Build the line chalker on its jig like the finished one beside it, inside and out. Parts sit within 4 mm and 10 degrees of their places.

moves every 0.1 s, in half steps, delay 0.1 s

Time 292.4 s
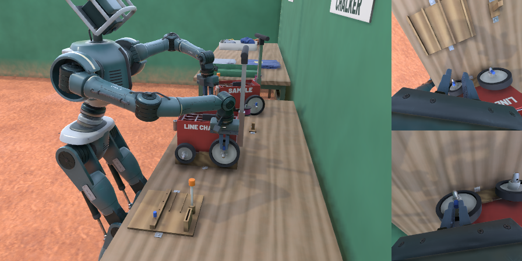C523 R531644558501598518401498517011e463585516 L518624661506600506572500430026e468558715

R499512498
R500514500
R502514499
R500512497
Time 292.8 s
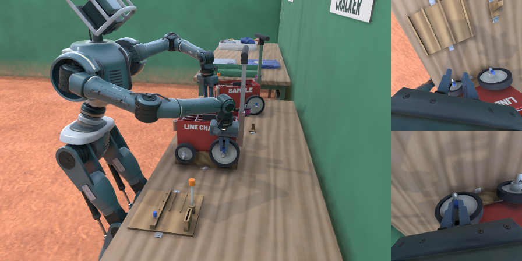C523 R531647558501598518401498517011e463585516 L518624661506600506572500430026e468558715

R499510498
R499508498
R499506498
hold
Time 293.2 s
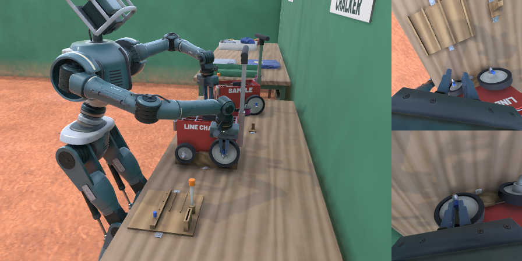C523 R531648558501598518401498517011e463586517 L518624661506600506572500430026e468558715

hold
hold
R500500497500500500515
hold
R500500500
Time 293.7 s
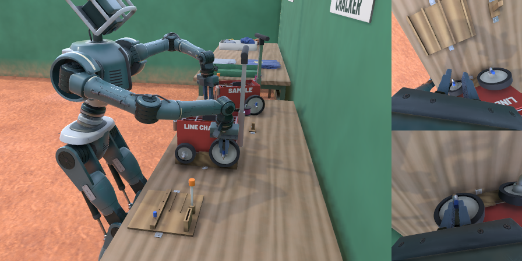C523 R531649558501598518401498517015e463587517 L518624661506600506572500430026e468558715

hold
hold
hold
hold
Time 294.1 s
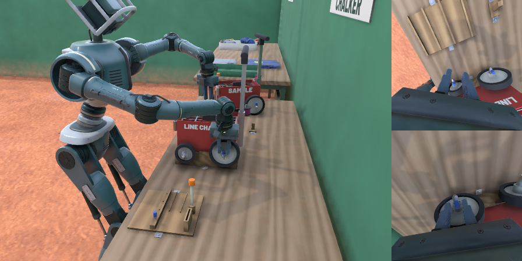C523 R531649558501598518401498517026e463587517 L518624661506600506572500430026e468558715

R500494500
R500486500
R499470498
R496456495500498500500
R487454482500490500500
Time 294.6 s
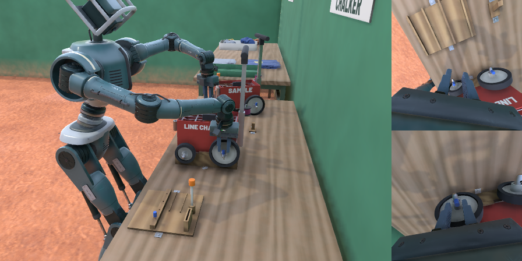C523 R531646558501598518401498516026e463585516 L518624661506600506572500430026e468558715

R473464465500480500500
R455484441500466500500
R443502423500458500500
R434516412500452500500
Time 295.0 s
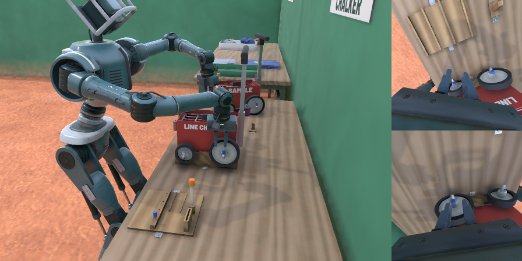C523 R526638551499598518400498503026e459582507 L518624661506600506572500430026e468558715

R431520409500450500500
R429524406500448500500
R430524407500448500500
R431522409500450500500
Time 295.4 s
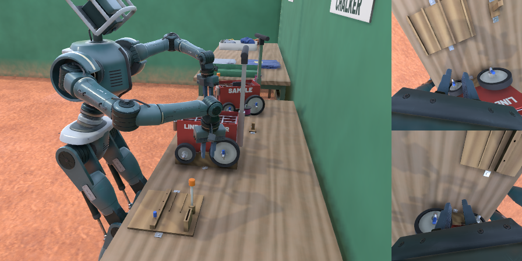C523 R511642532493598517405498468026e448584491 L518624661506600506572500430026e468558715

R429522406500448500500
R429522406500448500500
R430522407500448500500
R431524409500450500500
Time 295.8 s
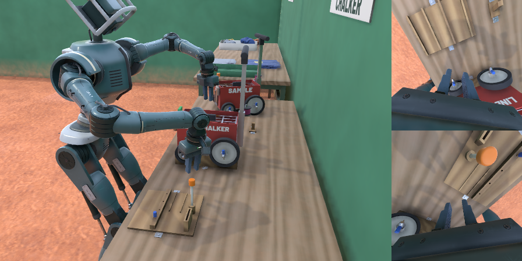C523 R497647513487598514423499436026e434584480 L518624661506600506572500430026e468558715

R431522406500450500500
R430522405500448500500e436484468
R431522406498448501500
R438522414498452501500
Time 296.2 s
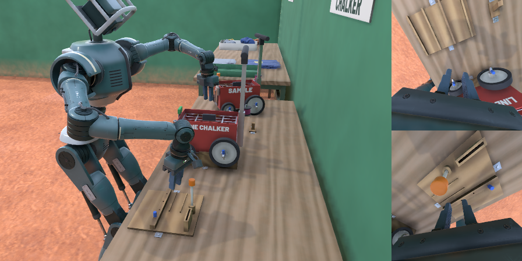C523 R482651494482598510451500413026e420582472 L518624661506600506572500430026e468558715

R443522423498458501500
R455520441500468500500
R472516464500478500500
R487514482
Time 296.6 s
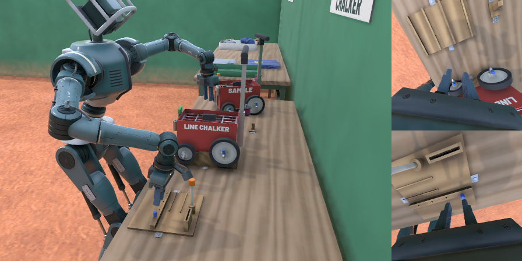C523 R470656479480598505479500402026e410581468 L518624661506600506572500430026e468558715

R498510494
R500506500
R501504502
hold
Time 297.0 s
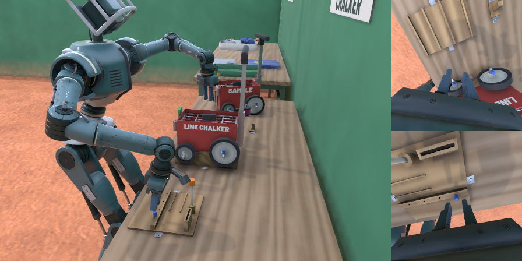C523 R468658476479598504483500401026e409581468 L518624661506600506572500430026e468558715

hold
hold
R498506501500498500500
R497512500498498501500
R497520500
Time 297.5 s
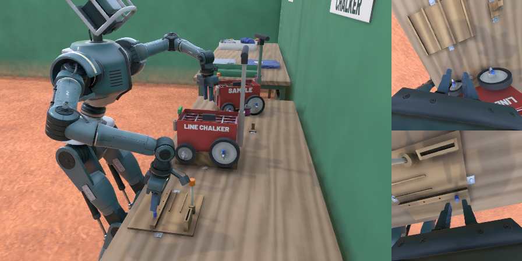C523 R469658476479598504483500401026e409581468 L518624661506600506572500430026e468558715

R497526500498498501500
R497528500
R497524500
R498516501
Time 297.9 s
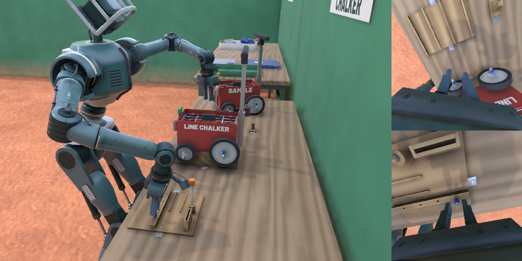C523 R468664476478598502485499401026e410583469 L518624661506600506572500430026e468558715

R498508501
hold
R502502499
R502500499501500502474
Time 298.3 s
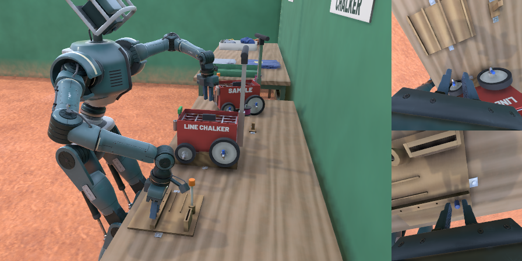C523 R468665476478598502485499401026e410584469 L518624661506600506572500430026e468558715

hold
R500500500500500500500
R500500500
hold
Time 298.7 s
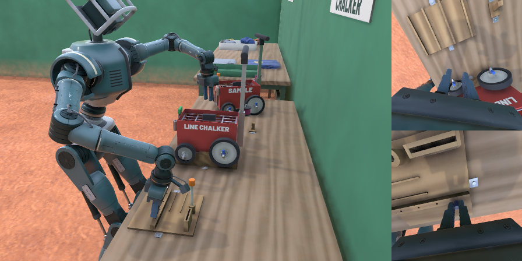C523 R468666476478597503485499401011e411584469 L518624661506600506572500430026e468558715

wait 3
R500496500
R500490500
R500476500
R500464503
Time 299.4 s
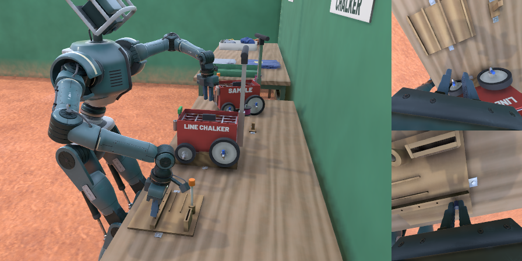C523 R468664476478598503485499401011e410584469 L518624661506600506572500430026e468558715

R502450506500502500500
R503444513500506500500
R509448532500512500500
R512458555501522502500
